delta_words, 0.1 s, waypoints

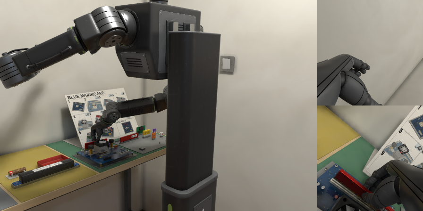R -302 468 1333, -9 100 -2, -74 -5 68, 2, tips 12 31 104, 19 45 105, 5 45 105, -8 35 47, -18 35 43. L -447 24 1314, 74 -17 65, 67 27 -69, 81, tips 13 10 103, 18 -89 104, 3 -89 105, -11 -90 102, -24 -88 86. Base. Camera 1330, 0 21 98, 100 -2 0

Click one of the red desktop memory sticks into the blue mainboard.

R down 5 tipaway 0 close 1t502514495i499493497m500494497r500500500l500499501 L right 0 B500500500
